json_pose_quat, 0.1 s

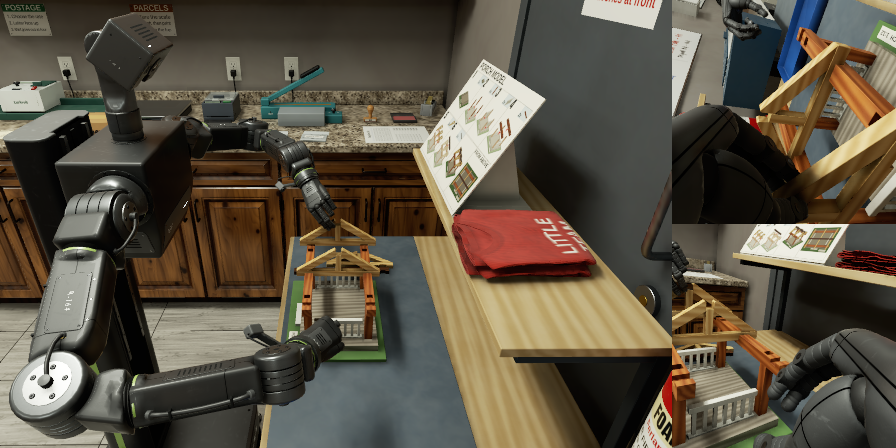R 445 -283 207, -14 64 -76, 77 55 33, 25, tips 12 21 104, 20 58 105, 5 58 105, -8 34 56, -18 33 50. L 465 109 224, 55 -7 -83, -6 99 -12, 8, tips 11 -30 105, 18 -49 106, 3 -51 107, -8 -34 56, -18 -33 50. Base. Camera 481 -918 812, 0 87 -50, 100 0 0
{"right": {"position": [0.445, -0.283, 0.207], "rotation": [0.204, -0.379, -0.857, -0.282], "gripper": 0.025, "thumb": [0.012, 0.021, 0.104], "index": [0.020, 0.058, 0.105], "middle": [0.005, 0.058, 0.105], "ring": [-0.008, 0.034, 0.056], "little": [-0.018, 0.033, 0.050]}, "left": {"position": [0.465, 0.109, 0.224], "rotation": [0.285, -0.043, 0.956, -0.048], "gripper": 0.008, "thumb": [0.011, -0.030, 0.105], "index": [0.018, -0.049, 0.106], "middle": [0.003, -0.051, 0.107], "ring": [-0.008, -0.034, 0.056], "little": [-0.018, -0.033, 0.050]}, "base": [0.000, 0.000, 0.000]}

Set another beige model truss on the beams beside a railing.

{"right": {"thumb": [0.012, 0.020, 0.104], "ring": [-0.009, 0.033, 0.055]}, "left": {"position": [0.465, 0.108, 0.217], "gripper": 0.000, "thumb": [0.012, -0.042, 0.100], "index": [0.018, -0.042, 0.104], "middle": [0.003, -0.046, 0.105], "ring": [-0.008, -0.033, 0.055], "little": [-0.017, -0.033, 0.050]}}
